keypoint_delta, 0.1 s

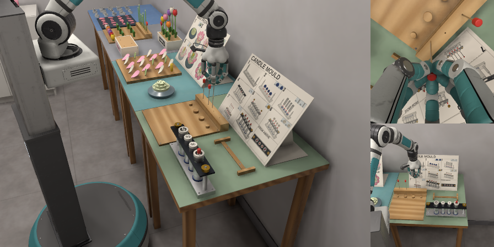R 116 598 1192, 0 100 0, 99 0 13, 8, tips 0 -11 146, 10 -3 146, 7 9 147, -8 11 146, -12 -4 146. Camera 799, 0 56 83, 100 0 0

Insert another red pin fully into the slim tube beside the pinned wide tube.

R488480453507500501491501499t500510495i488504493m492489492r507489493l512504493
